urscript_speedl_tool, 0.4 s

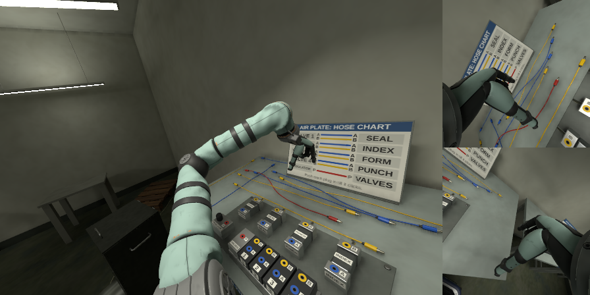R 215 188 17, -5 100 -2, 97 5 26, 61, tips 13 -11 103, 13 89 104, 5 37 62. L 225 249 463, -10 99 7, -95 -7 -32, 61, tips 13 11 103, 13 -89 104, 5 -37 63. Base. Head 75 13. Camera 466, -6 27 96, 98 22 0

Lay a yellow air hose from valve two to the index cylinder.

speedl(in_tool([0.000, -0.001, 0.000, 0.00, 0.00, 0.00]), a=5) # right
rq_move(63) # right
set_thumb([0.000, 0.000, 0.000]) # right
set_index([0.000, 0.000, 0.000]) # right
set_middle([0.000, 0.000, 0.000]) # right
speedl(in_tool([-0.142, -0.047, 0.063, 0.06, -0.31, -0.18]), a=5) # left
rq_move(64) # left
set_thumb([0.000, 0.000, 0.000]) # left
set_index([0.000, 0.000, 0.000]) # left
set_middle([0.000, 0.000, 0.000]) # left
set_base([0.000, 0.000, 0.000])
set_head([0.00, 0.00])
